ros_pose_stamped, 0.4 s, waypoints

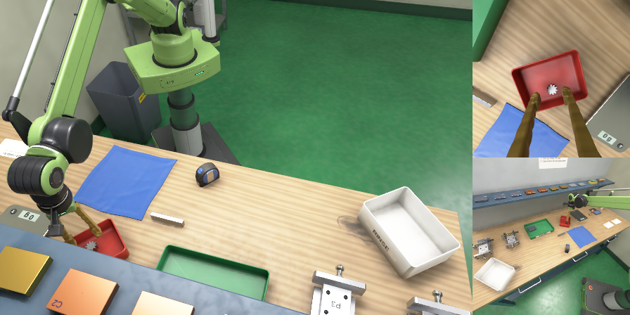R 801 -541 76, 0 0 -100, 2 -100 0, 46. Camera 1351 -375 837, -59 30 -75, 48 88 -2
pose: {position: {x: 0.8008, y: -0.5405, z: 0.0758}, orientation: {x: -1.000, y: -0.010, z: 0.002, w: 0.000}}
gripper: {position: 0.0463}

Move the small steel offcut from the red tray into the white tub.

pose: {position: {x: 0.8001, y: -0.5409, z: 0.0275}, orientation: {x: -1.000, y: -0.010, z: 0.002, w: 0.000}}
